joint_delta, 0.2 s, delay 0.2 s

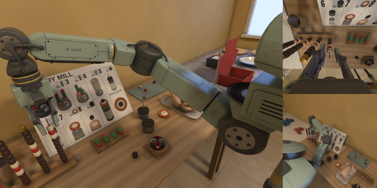R joints -6 113 -83 70 -70 104 -100, 640 406 197, 0 0 -100, 1 -100 0, 28. Torso joints 578. Base. Camera 153 421 510, 67 -55 -50, -65 -75 -5

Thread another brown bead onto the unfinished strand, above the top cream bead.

R537513535620535489594500 B500500500
